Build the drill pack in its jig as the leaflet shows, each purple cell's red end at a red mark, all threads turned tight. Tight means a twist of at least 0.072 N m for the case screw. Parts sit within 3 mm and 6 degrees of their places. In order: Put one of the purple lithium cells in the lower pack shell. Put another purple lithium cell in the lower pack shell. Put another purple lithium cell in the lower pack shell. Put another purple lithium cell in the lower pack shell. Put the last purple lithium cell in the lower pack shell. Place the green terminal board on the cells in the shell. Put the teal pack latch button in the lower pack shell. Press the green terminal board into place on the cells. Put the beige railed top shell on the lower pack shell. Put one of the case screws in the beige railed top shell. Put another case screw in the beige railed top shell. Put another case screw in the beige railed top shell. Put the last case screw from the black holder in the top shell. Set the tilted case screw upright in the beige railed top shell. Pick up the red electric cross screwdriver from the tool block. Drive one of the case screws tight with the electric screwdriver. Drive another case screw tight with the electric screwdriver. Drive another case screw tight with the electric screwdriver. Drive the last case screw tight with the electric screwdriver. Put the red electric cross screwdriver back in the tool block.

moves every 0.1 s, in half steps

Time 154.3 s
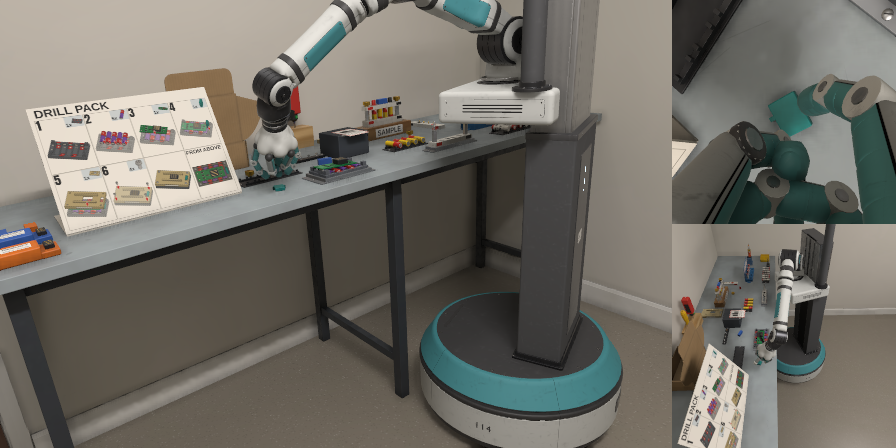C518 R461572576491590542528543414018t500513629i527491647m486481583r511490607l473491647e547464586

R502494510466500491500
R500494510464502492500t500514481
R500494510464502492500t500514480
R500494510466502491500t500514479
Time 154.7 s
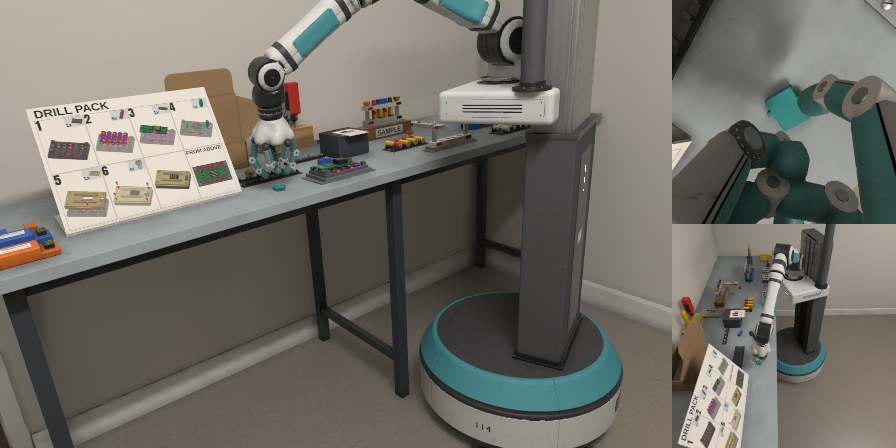C518 R460572577498599517530517406018t500513630i527491647m486481583r511490607l473491647e546459595

R500494510466502491500t500514478
R500494510466500493500
R502496510466500493500t500514481r501494488
R502498510466502491500
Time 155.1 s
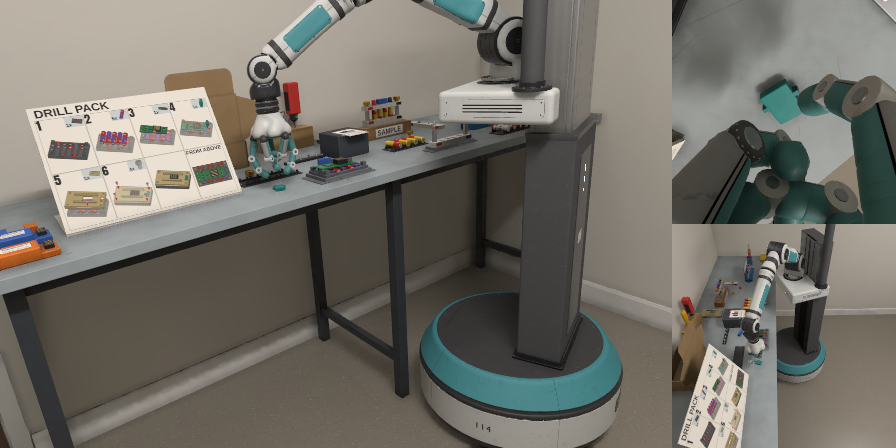C518 R460571578504600491529491405018t500513628i527491647m486481582r511490606l473491647e545459603

R500498510464502492500
R500498510464500492500
R500500510466500491500t500514480
R500500510466502491500t500514479
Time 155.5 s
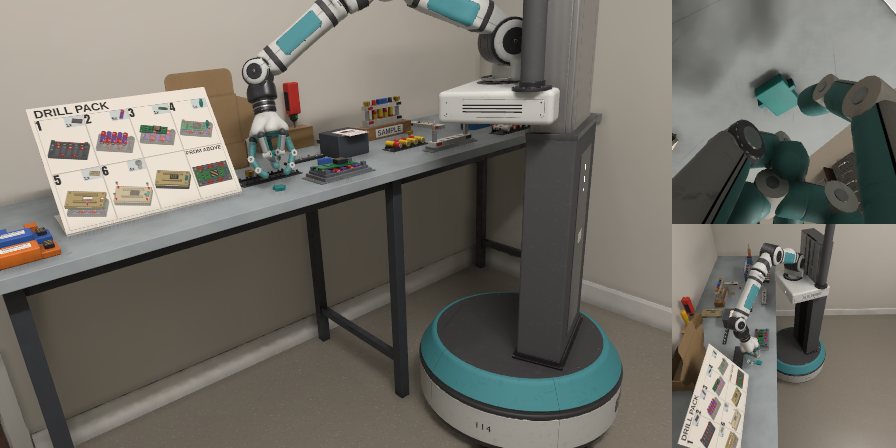C518 R459571580511593466527464411018t500513629i527491647m486481582r511490606l473491647e541462611

R502500510466502491500t500515478
R501498508466502491500
R501500508468500493500t500514481
R501498506479500497500t500514482
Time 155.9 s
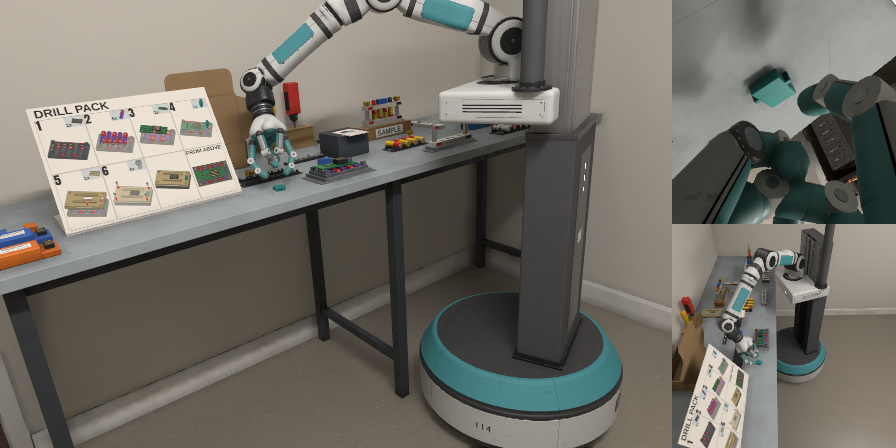C518 R459571581517581444523441422019t500513628i527491647m486481582r511490606l473491647e537469618

hold
Rt500514481
Rt500514480
Rt500514479i498500500l502501500
hold
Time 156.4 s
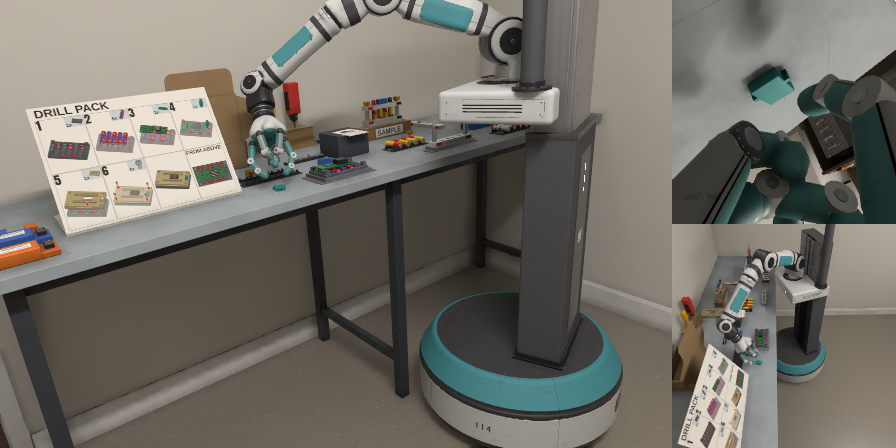C518 R459571581517579441522439424019t500513628i526491647m486481582r511490606l473491647e537470618

Rt500514482
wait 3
Rt500514480
hold
hold
Rt500513482
hold
hold
R504508501t500513485r500495491
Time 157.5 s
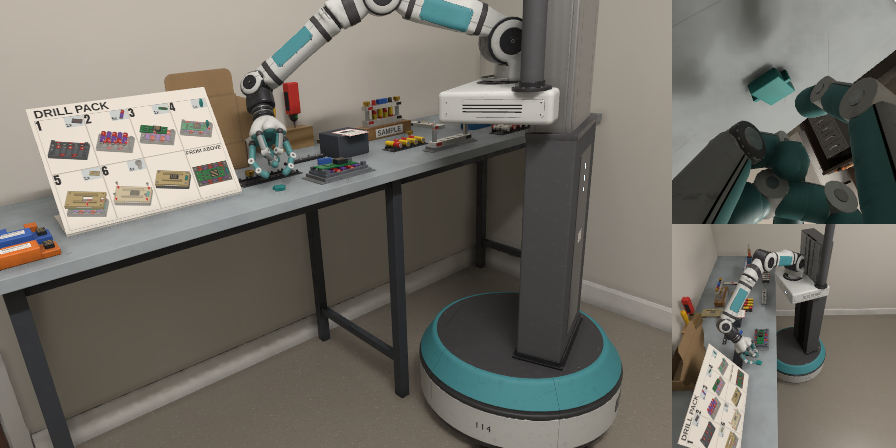C518 R459571581517579441522439424019t500513629i525491647m486481582r511490606l475492647e537470618

R504516499500502500500t500513484m502502510
R504520499t500513483
R504518499500502500500
R504516499t500513482
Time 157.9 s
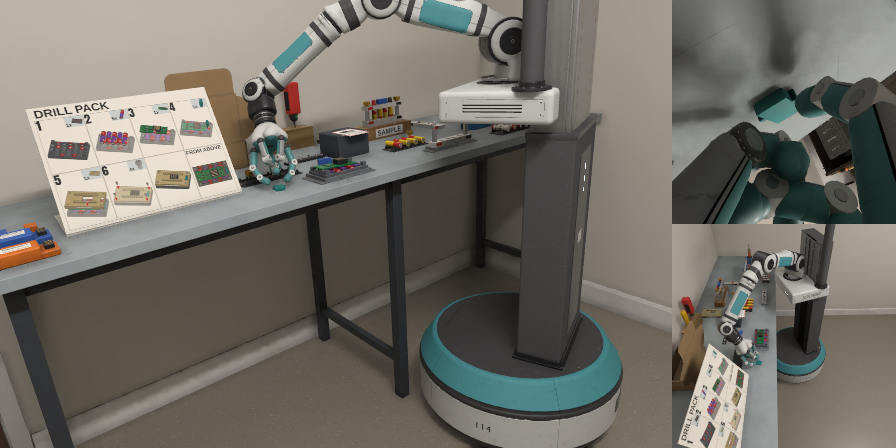C518 R459576581517579441521439424019t500513629i525491647m486481582r511490606l475492647e536472618

R504516499500502500500t500512486
R504512499
R504506499
hold
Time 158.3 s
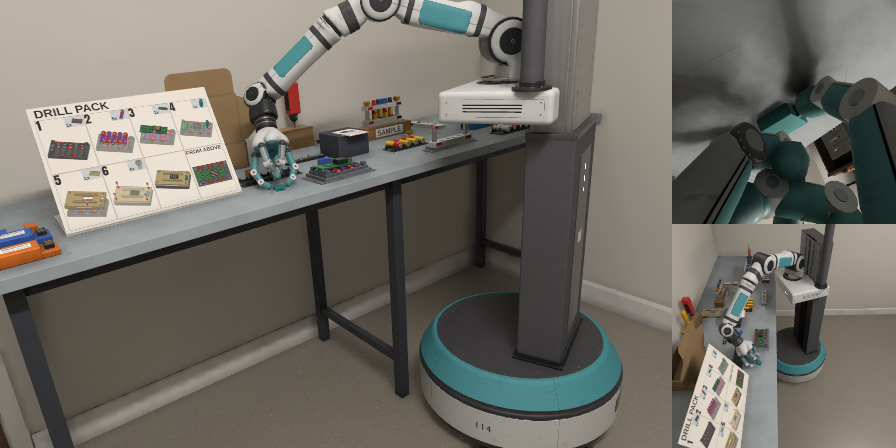C518 R460579580516579441520439424018t500513630i525492646m486481582r511490606l475492647e535474618

Rt500512485
Rt500512484i500501500
Rt500513483l501499500
Ri495502500
Rt500512486l505501500
R502498502i495501500
Ri495501500
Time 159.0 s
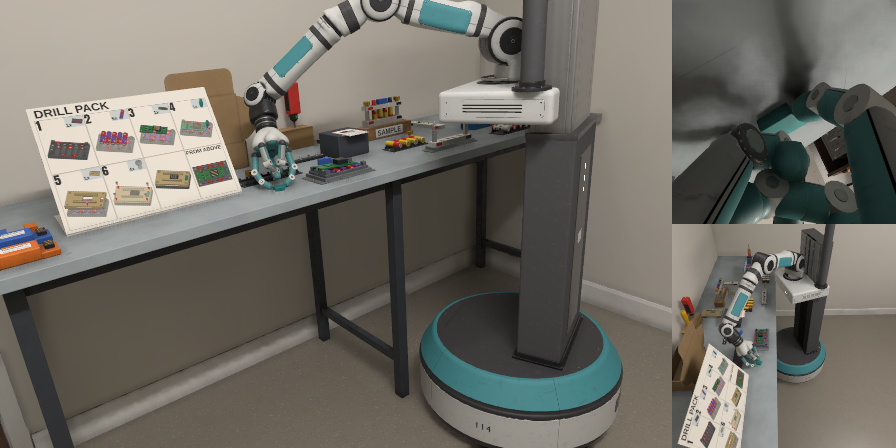C518 R460579581516579441521439424019t500513630i521493647m486481582r511490606l478493647e535474618

Ri495501500l503500500
Rt500512485i495502500
Rt500512484i495502500l502500500
Rt500513483i495502500
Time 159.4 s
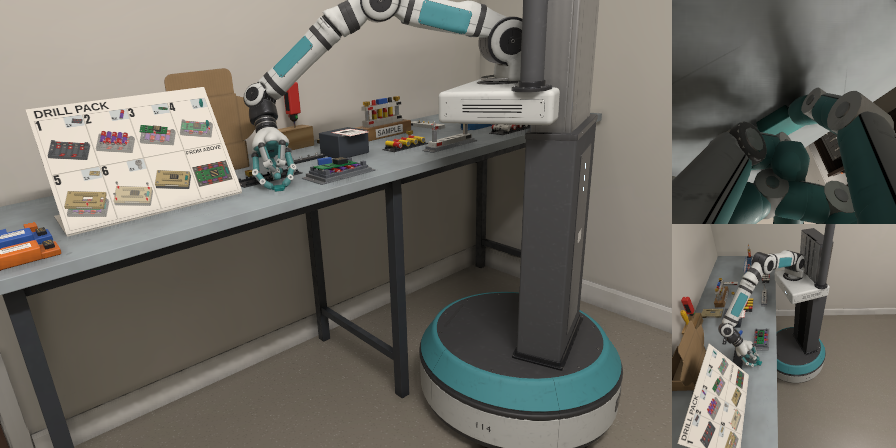C518 R460579581516579441521439424018t500513630i518495648m486481582r511490606l479493647e535474618

Rt500513483i495501500
Rt500512486i494500500
Ri494499500
Ri493498499
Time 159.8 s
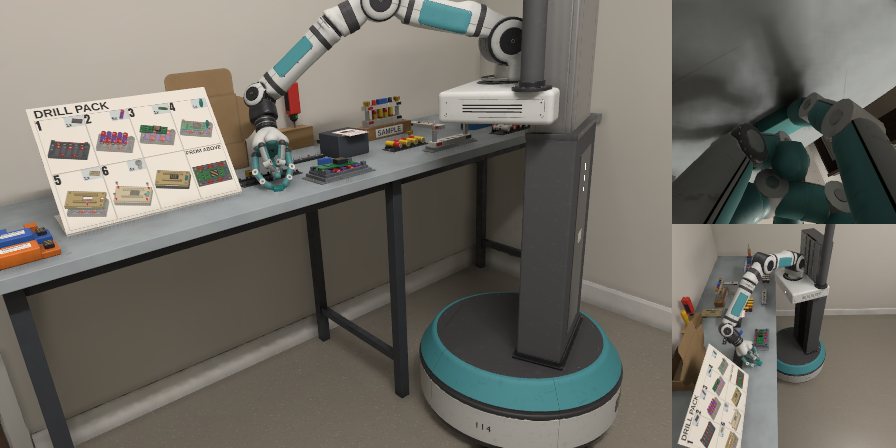C518 R460579581516579441521439424019t500514630i516496650m486481582r511490606l478493648e535474618

hold
hold
R502496500
R502490500
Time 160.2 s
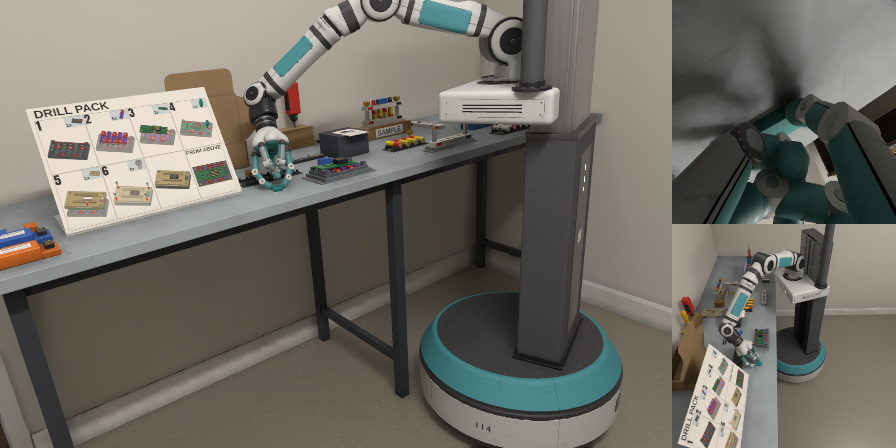C518 R459578581516579441520439424019t500514630i515495650m486481582r511490606l477493648e535474618

R502486500
R504482499
R504478499
R502476502
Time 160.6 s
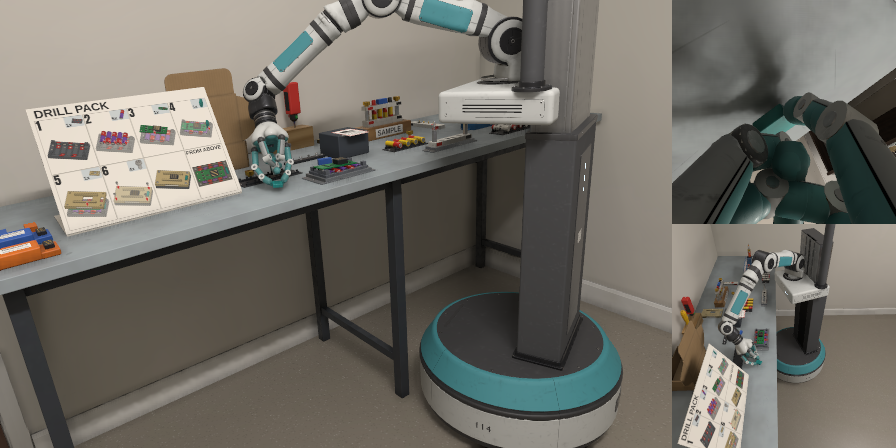C518 R460575580516579441521439424019t500514630i515493650m486481582r511490606l477493648e536471618

R502476502
R502478500
R502486500
hold
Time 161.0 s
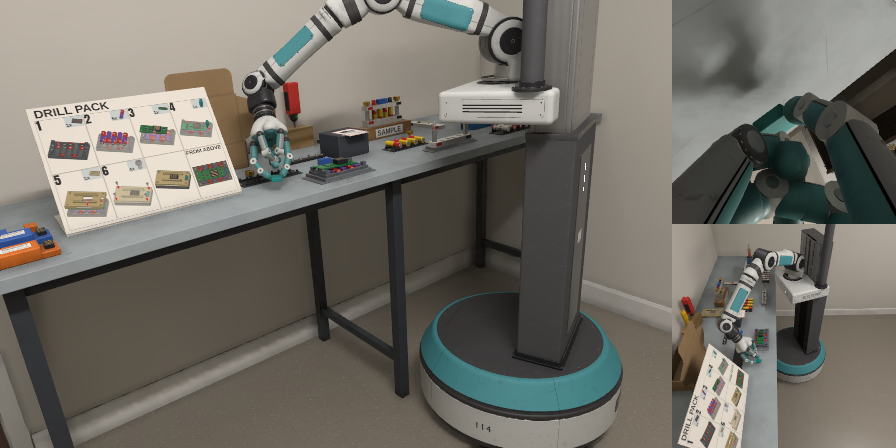C518 R459571580516579441520439424019t500514630i515493650m486481582r511490606l477493648e537469618

hold
R506494497513496506500
R507490493528494512500
R507486491532494513500
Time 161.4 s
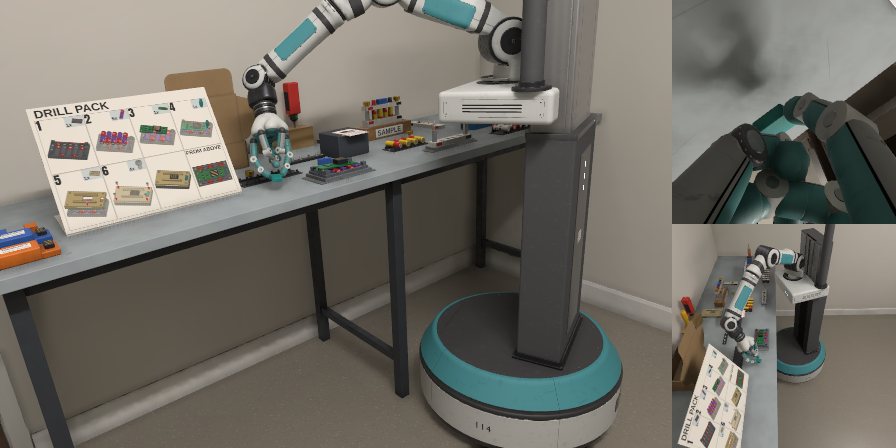C518 R460571580513587452526451417019t500514630i515493650m486481582r511490606l477493648e539465615

R507490493532494513500
R505490493532494513500
R505490491532494513500
R505490491534494513500
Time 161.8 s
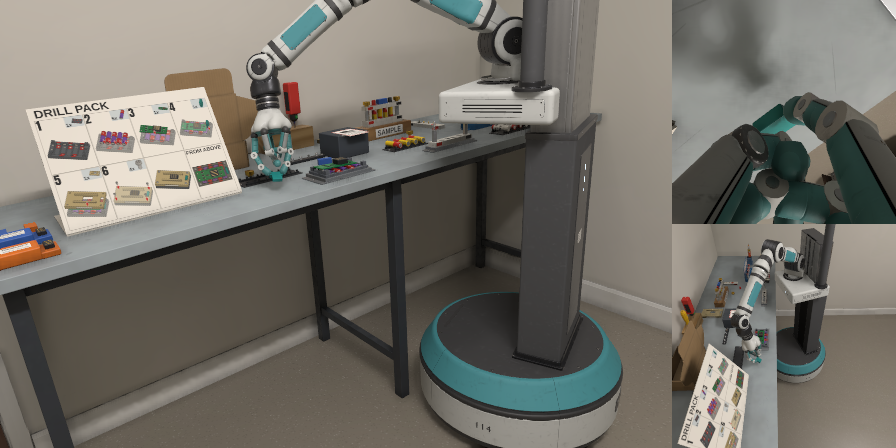C518 R460569579505597475534475409019t500514630i515493650m486481582r511490606l477493648e544458609

R507490491534494513500
R507490491532494513500
R507492493532494513500
R505492493532494513500
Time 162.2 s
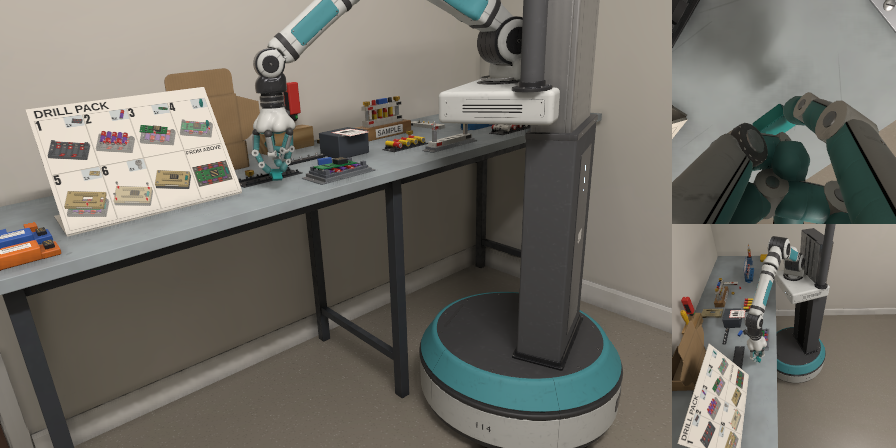C518 R461568578495600500539502408019t500514630i515493650m486481582r511490606l477493648e548453601

R505494491532494513500
R504496489532494513500
R504498487534494513500
R502500486534494513500
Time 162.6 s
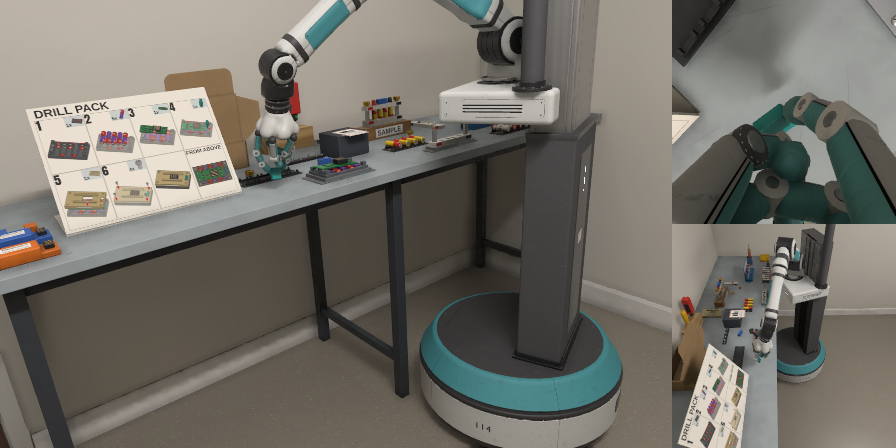C518 R461568576485596525542529414019t500514630i515493650m486481582r511490606l477493648e551453593

R499504484532492513500
R499508482532492513500
R497508482532494513500
R497510482532494513500
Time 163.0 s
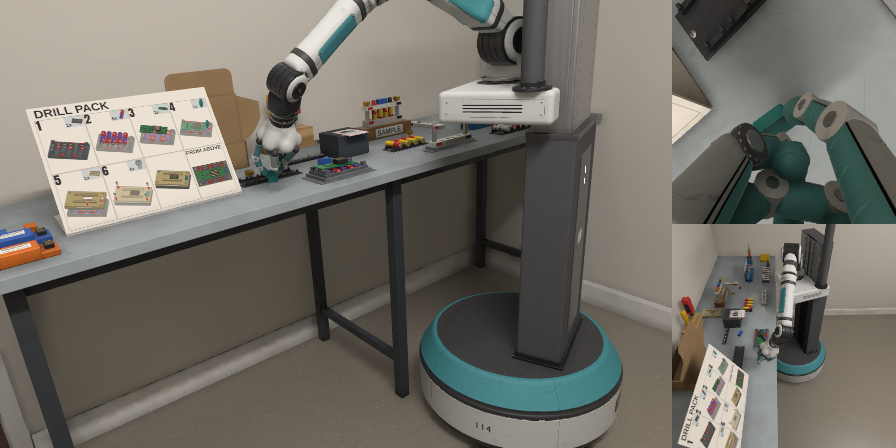C518 R459569572474585546542553426019t500514630i515493650m486481582r511490606l477493648e551458585

R499510482532494513500
R497510482532494513500
R497508484531494513500
R500504490520496509500
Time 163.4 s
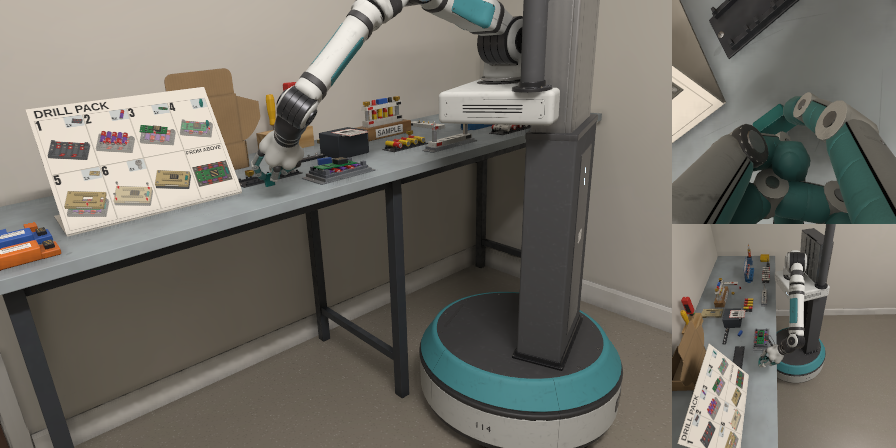C518 R458571569464569562539572442019t500514630i515493650m486481582r511490606l477493648e551467576

hold
hold
hold
R502510502
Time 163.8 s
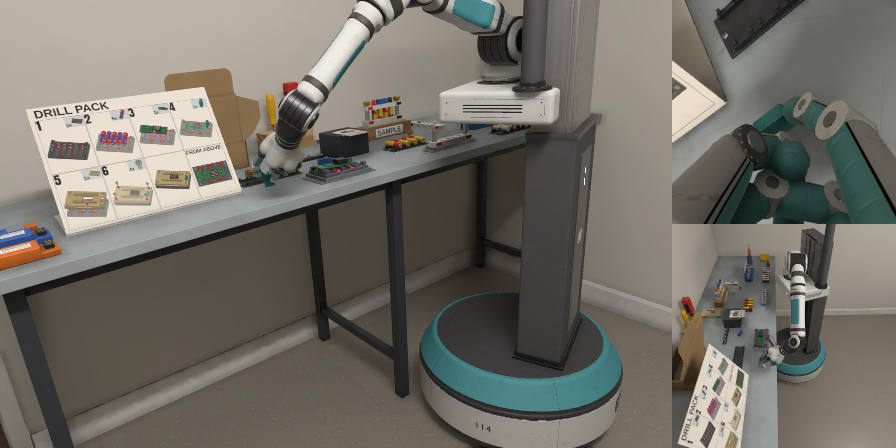C518 R458572569463568563539573443019t500514630i515493650m486481582r511490606l477493648e551468575

R500520502
R500518502
R502510500
R504504499
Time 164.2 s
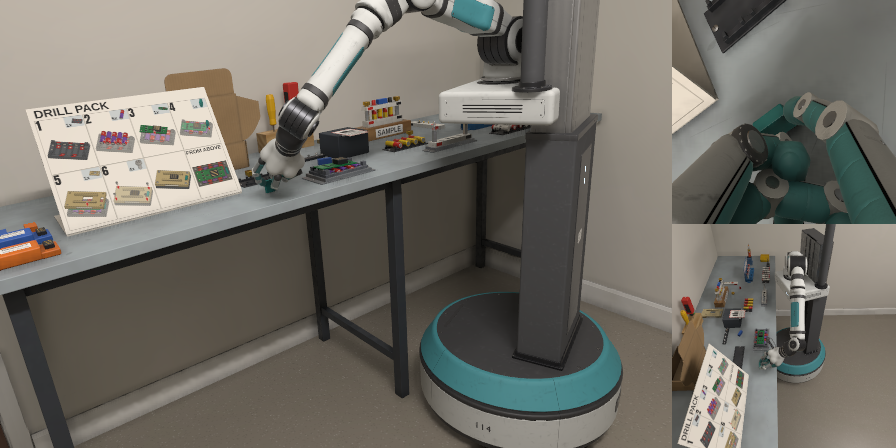C518 R458576569463568563539573443019t500514630i515493650m486481582r511490606l477493648e550471574

R502502500
R502502502
hold
hold
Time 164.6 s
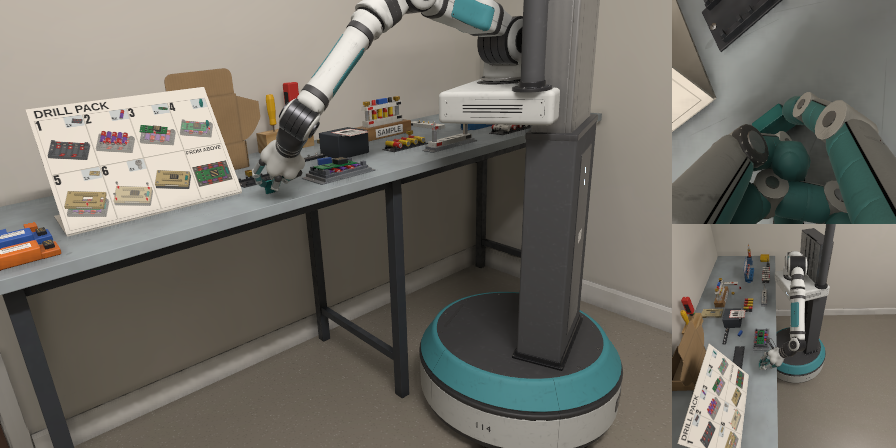C518 R458576569463568563539573443019t500514630i514493650m486481582r511490606l477493648e550471574

hold
Rt500502498i497501499m501500502r500499498l502500499
hold
hold
Rt500503497m500500502l503500499
Rt500503497
Ri498500499l502500499
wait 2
Ri501500500l499500500
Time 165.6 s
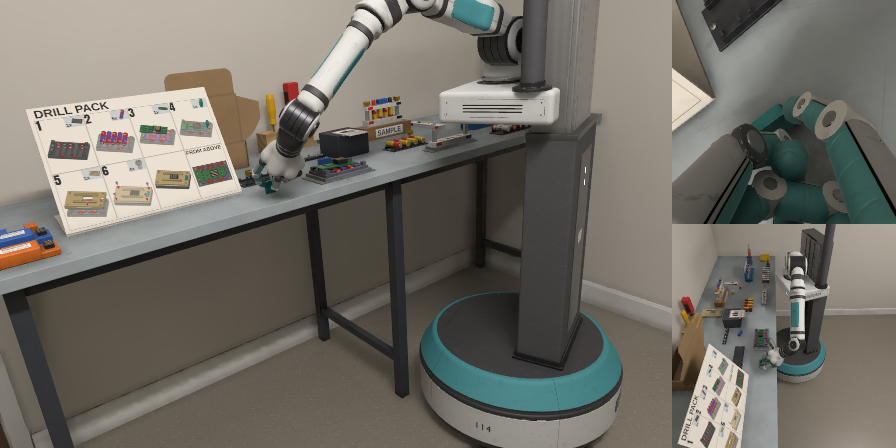C518 R458576569463569563539573443018t500513631i515493650m486481580r511490606l476493648e550471574

Ri501501500
Ri501501500
Ri501500500l499499500
Rt500502498
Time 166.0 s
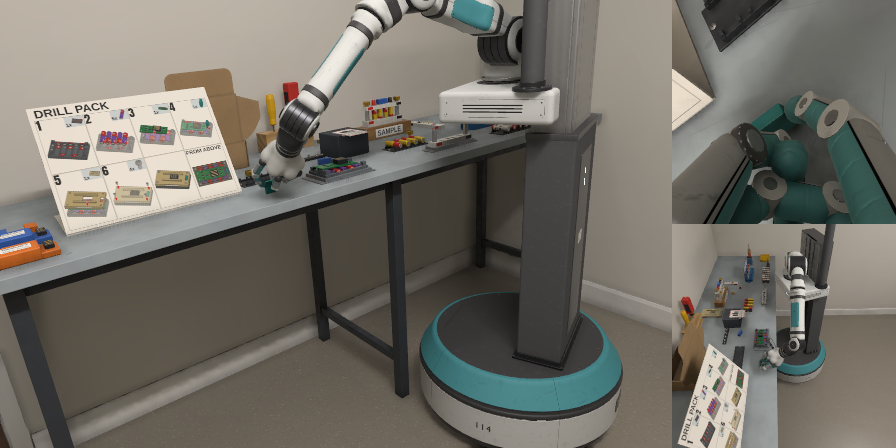C518 R458576569463569563539573443018t500512632i516493650m486481580r511490606l475492648e550471574

R502498500
Ri501500500l499500500
Rt500503497i501501500l499500500
R502498502
Rt500503497i501501500
Rl499500500
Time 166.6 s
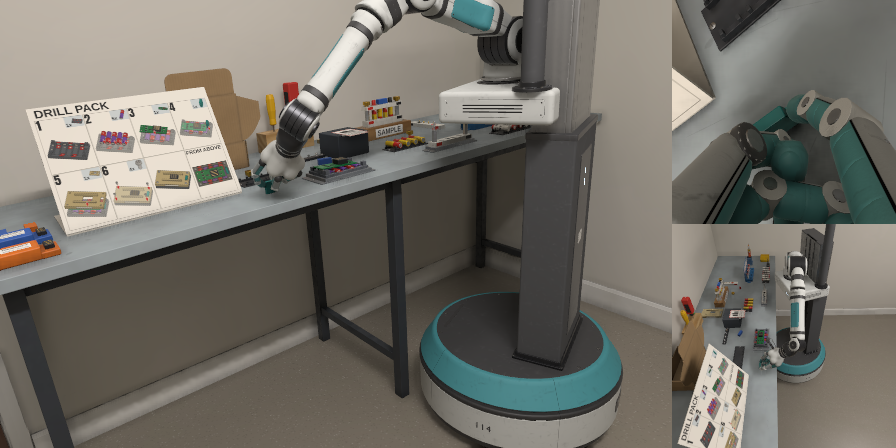C518 R458576569463569563539573443018t500513631i518494650m486481580r511490606l473492648e550471574

Ri501500500
hold
Ri501500500
Ri501500500l499499500
hold
Ri501500500
Rl499500500
Ri501500500l499500500
hold
Ri501500500
Rl499500500
Ri501500500
hold
Rt500503497
R502496500t500513482i507498500m502502513r501494488l496499498
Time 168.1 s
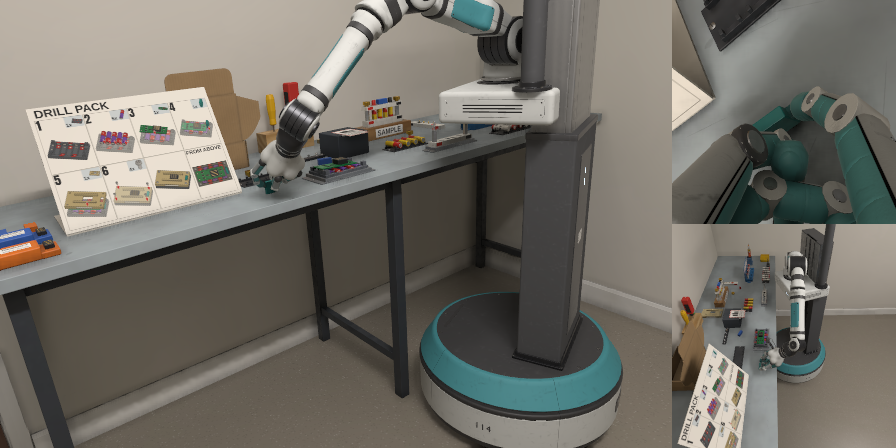C518 R458576569463569563539573443018t500513631i520494650m486481580r511490606l471491648e550471574

R504490497t500513484
R506480497t500512484i507498500
R507468495t500512484i507497499r501494488
R507460493i507498499l499499500
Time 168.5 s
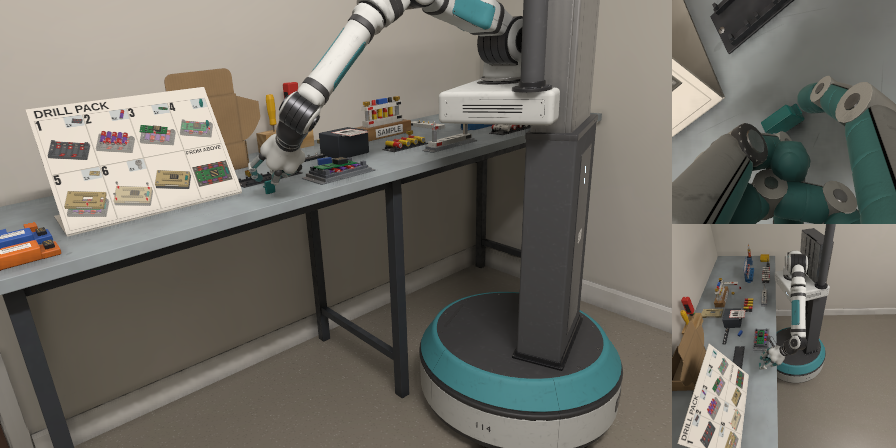C518 R459571568463569563539573443020t500514629i528491650m485480582r511489605l467490647e551469574

R505460495491500495500t500512482i504498499
R502464500482500489500t500513481i500500498
R497474509471502484500t500513480
R494484513462502480500t500514480i498501498
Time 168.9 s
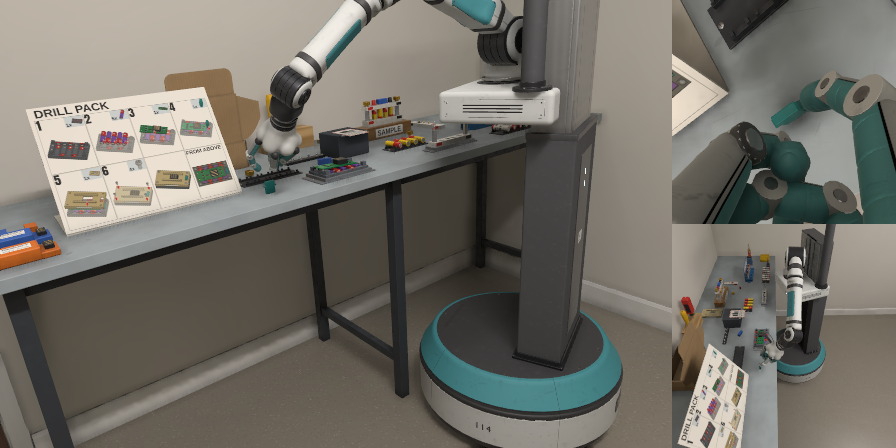C518 R459566568471581551545558432020t500514628i529490648m485480581r511489605l467489647e552461579

R492488513458500476500t500513482
R490488514458500476500
R490488514458500478500
R492488513458500478500t500513481
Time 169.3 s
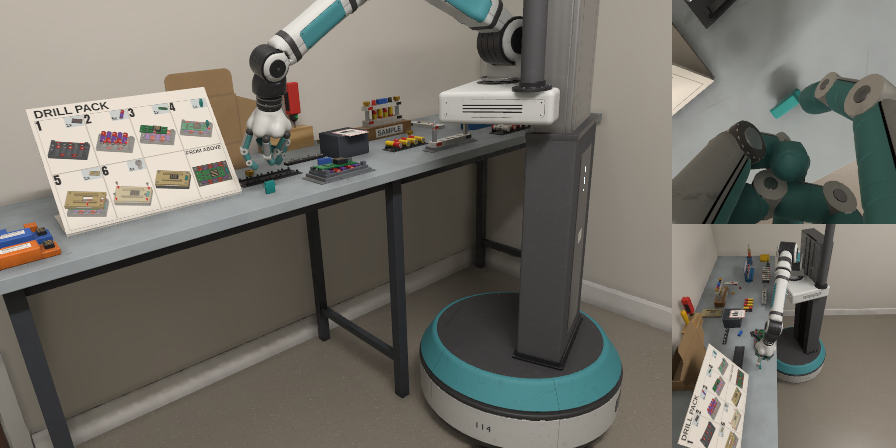C518 R457564570487597522552526419020t500513629i528491647m485480581r511489605l467489647e550457589

R492490515458500476500t500514479
R494490513462500478500t500514478
R497494507476500488500t500515476
Rt500515475
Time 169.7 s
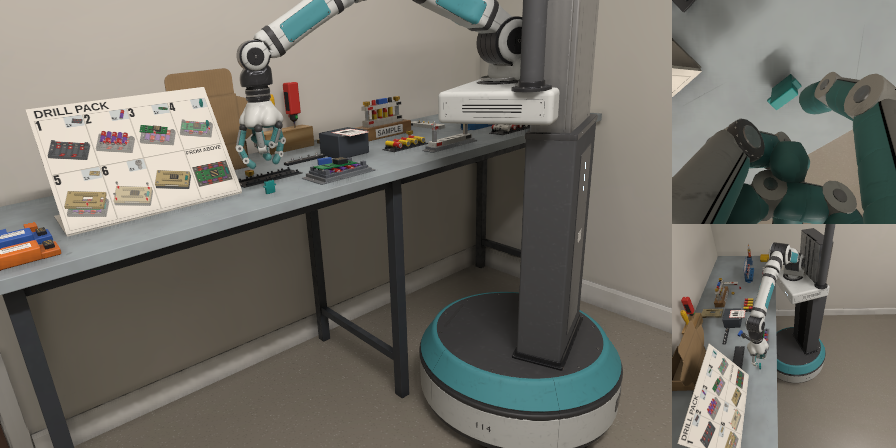C518 R455563571500600500554500416020t500513628i528491647m485480581r511489604l467489647e546459597

Rt500514478
hold
Rt500500501i509497500l489497500
Rt500482512i513496502l486496502
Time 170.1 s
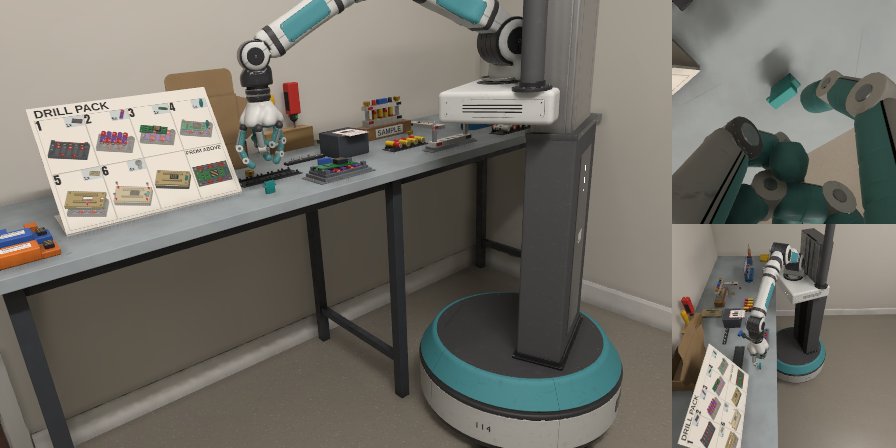C518 R455563571500600500554500416018t500511631i532490647m485480581r511488604l463488647e546459597

Rt500488505i513496502l485495502
Rt500487504i514495501l485495501
Rt500486504i512496500l487496499
Rt500485506i512496500l488496499
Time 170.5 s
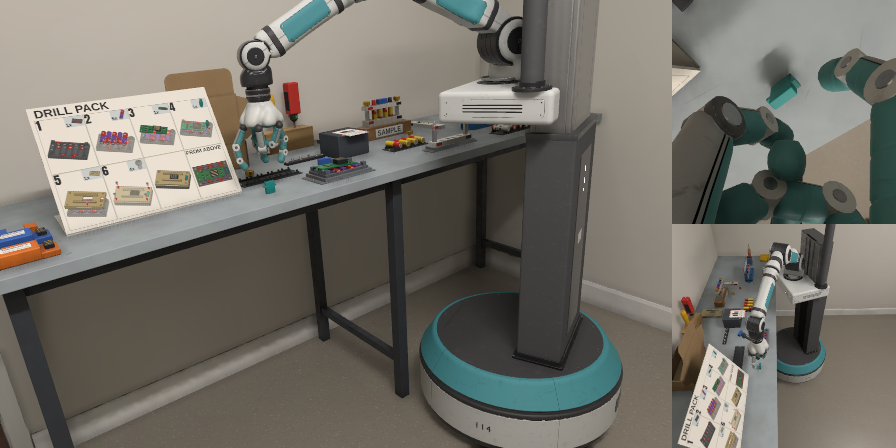C518 R455563571500600500554500416016t500493638i547485648m485480581r511488604l446483648e546459597

Rt500487503i512496499l490497498
Rt500487502i512496499
Rt500487502i510497498
Rt500485503
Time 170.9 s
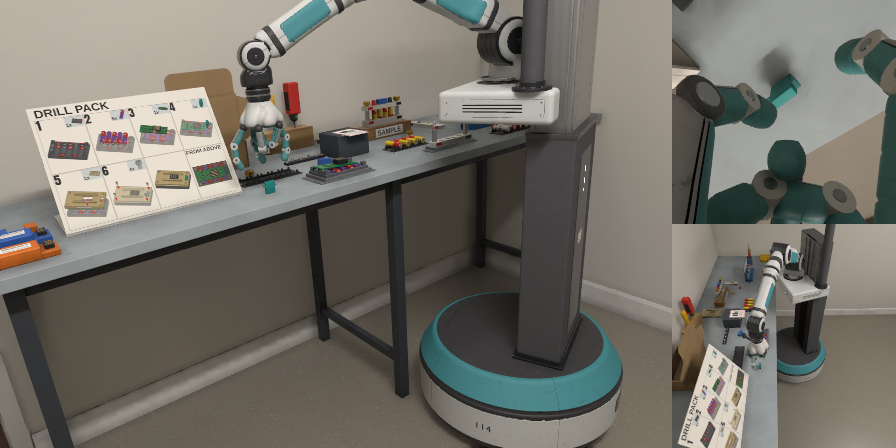C518 R455563571500600500554500416027t500476642i560481647m485480581r511488604l438480646e546459597

Rt500484503
Rt500483502
Rt500482502
Rt500483501r500498504
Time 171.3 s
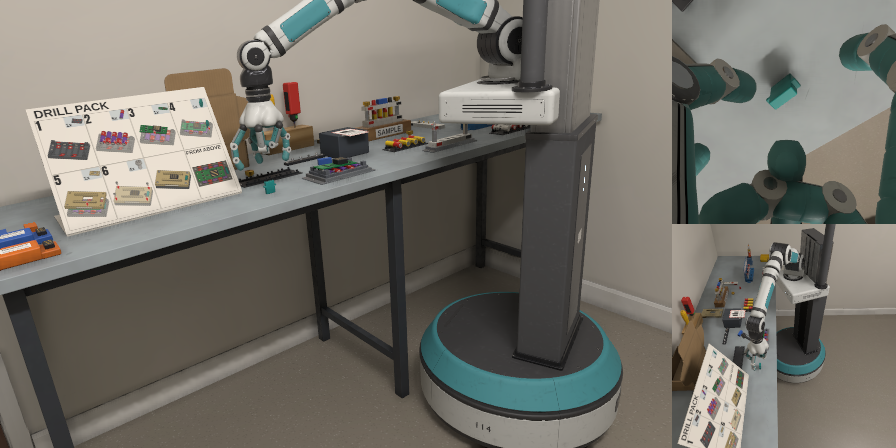C518 R455563571500600500554500416041t500456645i562480646m485480581r511488605l438480646e546459597

Rt500488501r497502509
Rt500493500r494506513
Rt500498499r493507513
Rt500501499r493508513
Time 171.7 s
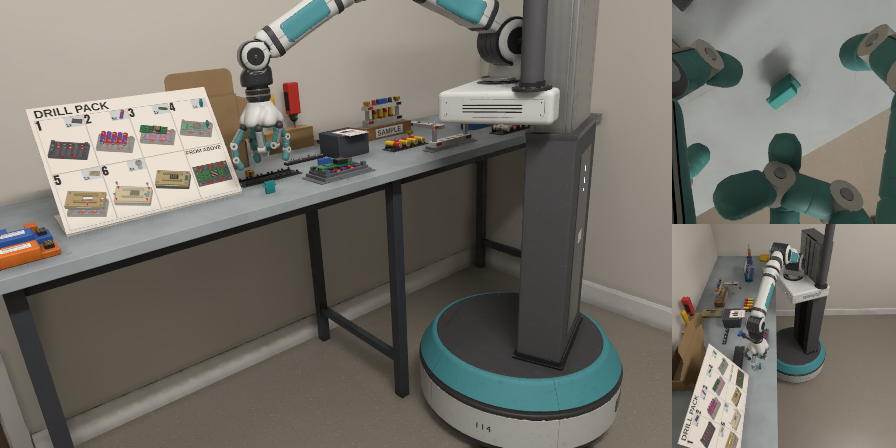C518 R455563571500600500554500416040t500447644i562480646m487482592r505493620l438480646e546459597

Rt500502499r493509512
Rt500502499r493510511
Rt500499500r492510510
Rt500496502r492511510
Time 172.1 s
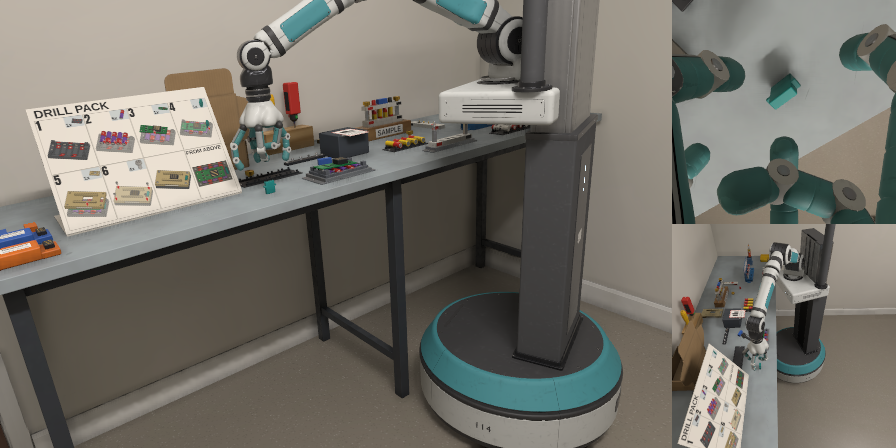C518 R455563571500600500554500416036t500448644i562480646m488483593r497504633l438480646e546459597

Rt500493503r492511509
Rt500494502r491512508
Rt500496501r491513508
Rr491513506
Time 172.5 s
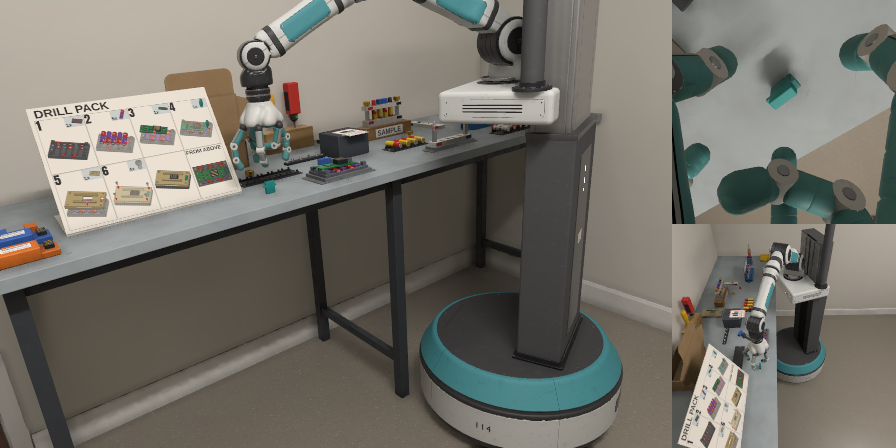C518 R455563571500600500554500416052t500441646i562480646m488483593r487518643l438480646e546459597

Rm501501508r491512504
Rm503505514r492511503
Rm503505514r492511502
Rm504506513r492511501
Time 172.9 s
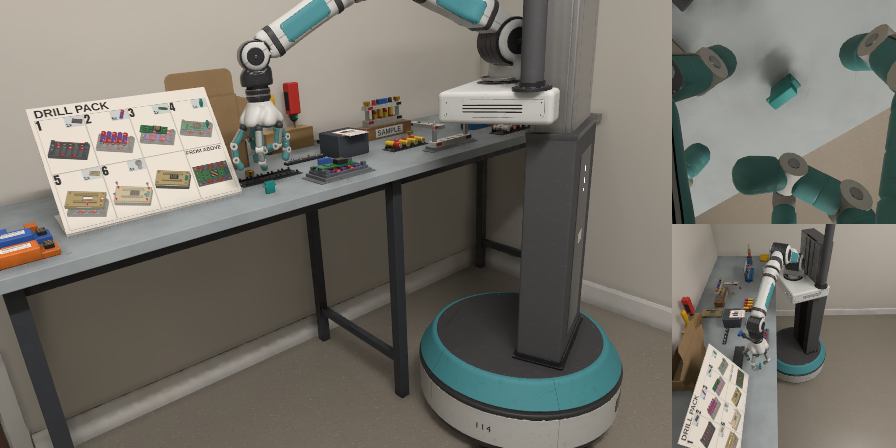C518 R455563571500600500554500416060t500441647i562480646m490487606r478531647l438480646e546459597

Rm505506513r493510500
Rm505507513r493510500
Rm506508513r492510500
Rm506508512r493510499
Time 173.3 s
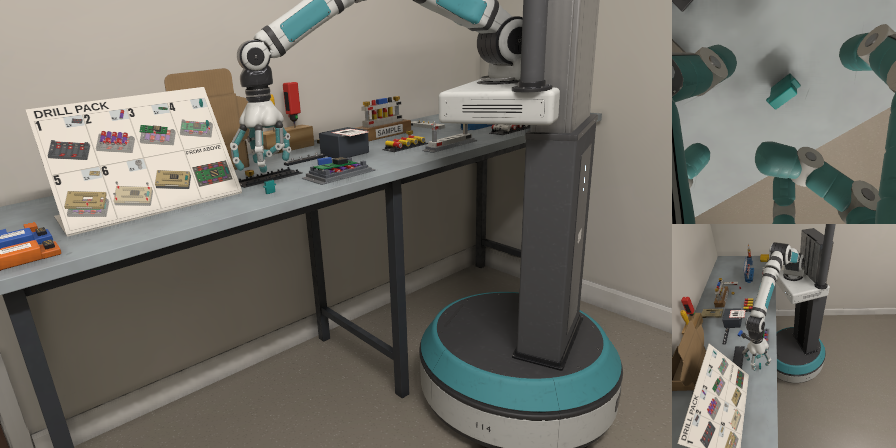C518 R455563571500600500554500416063t500441647i562480646m496494621r469542647l438480646e546459597

Rm507509511
Rm507510511
Rm508510510
Rm508511510
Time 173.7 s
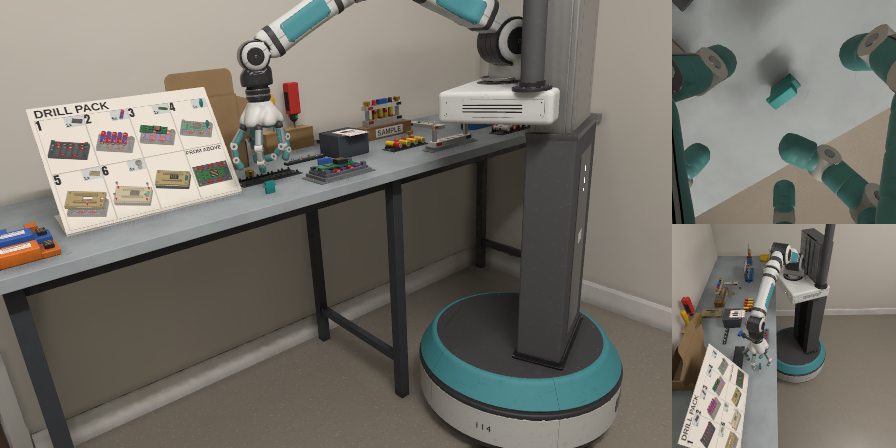C518 R455563571500600500554500416067t500441647i562480646m504505633r465548646l438480646e546459597

Rm508512509
Rt500506500i523492498m520527511r504495500l477492498
Rt500503500i545485488m522531509r502498500l455485488
Rt500499500i545485484m523532506r499501500l455485484
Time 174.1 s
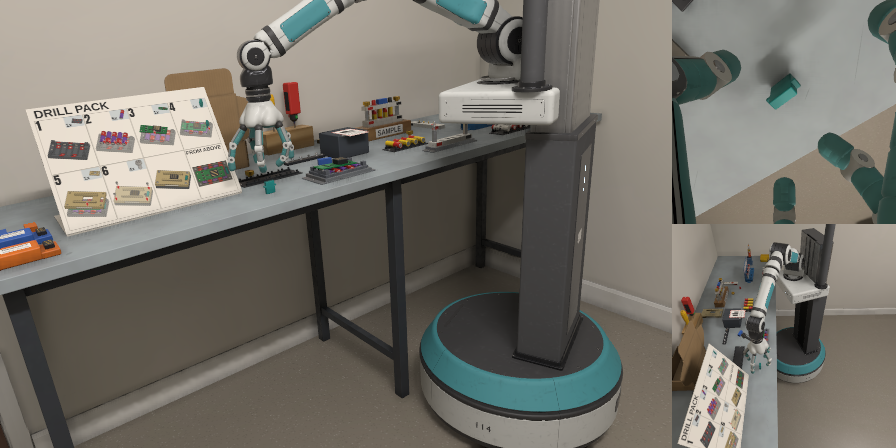C518 R455563571500600500554500416084t500444647i592470643m523532646r468545646l408470643e546459597

Rt500492500i528491486r495506500l472491486
Rt500489500i513496490m513518500r494508500l487496490
Rt500489500m510514500r493509500
Rt500489500m510513500r493510500l496499497
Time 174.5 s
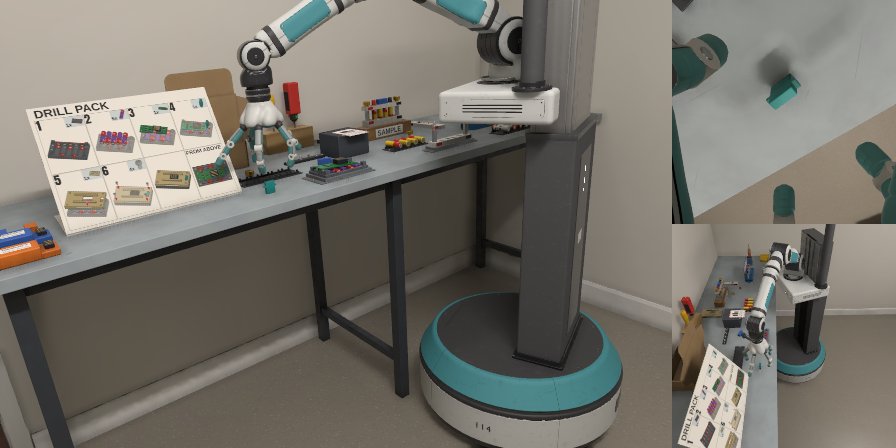C518 R455563571500600500554500416118t500433647i611464630m539554647r461554646l389464630e546459597

Rt500490500m508511500r493510500
Rt500490500m507510499r493509500
Rt500490500m507509499r494508500
Rt500487500m505507500r493510500
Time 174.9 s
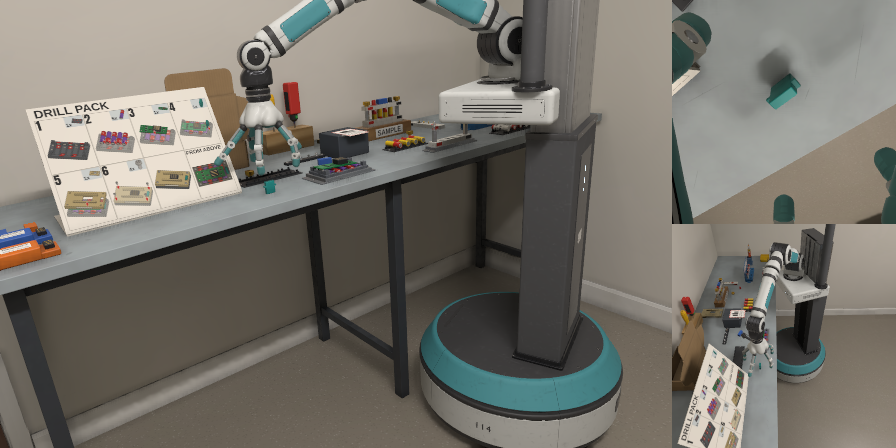C518 R455563571500600500554500416145t500420647i612464630m547565647r453565647l387463629e546459597

Rt500489500m505506501r494509500
R498502500t500502501m498497500r502497500
R481518497t500518500m494492500r507490500
R471530495t500516500r507490500
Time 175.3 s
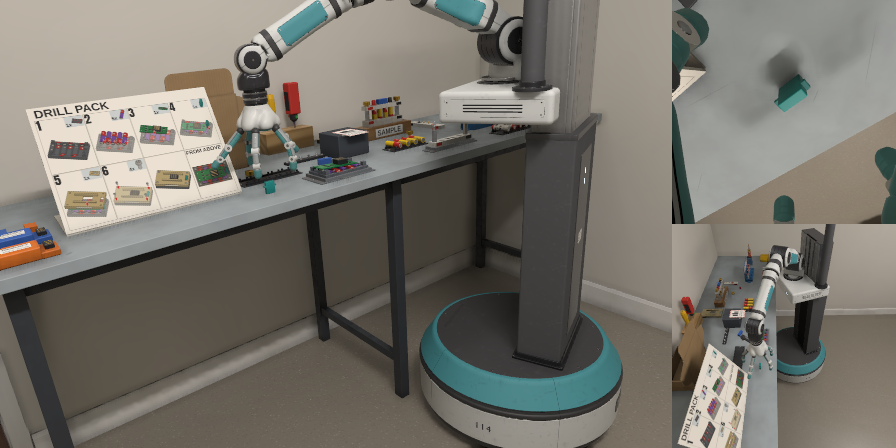C518 R452566571500600500554500416138t500424648i612464630m546563647r454563647l387463629e544462597

R481520497m495493499r505493499
R496502501t500503499m495493500r504494500
Rm494492500r506492500
Rt500504499m494491500r506491500
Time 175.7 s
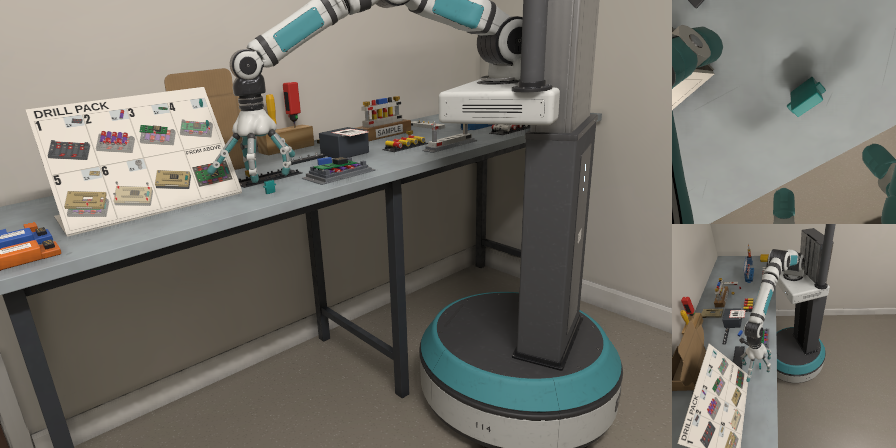C518 R451567570500600500554500416121t500430647i612464630m540555647r460555647l387463629e542466597

R502498500t500507500m493491500r507490500
Rt500508500m493491500r507491500
Rt500508500m493491500r507491500
Rt500507500m493490500r507490500
